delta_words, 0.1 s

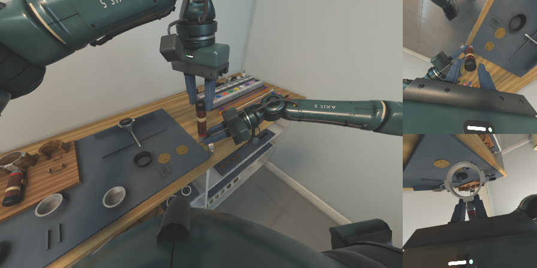R 16 305 295, -89 44 -14, 16 0 -99, 20. L -1 174 291, 5 100 1, -80 3 60, 39. Base. Camera 455, 0 70 72, 100 0 0

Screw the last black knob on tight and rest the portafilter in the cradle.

R up 1 tipaway 0 close 20 L left 6 up 25 near 1 ccw 2 tipright 1 B500500500
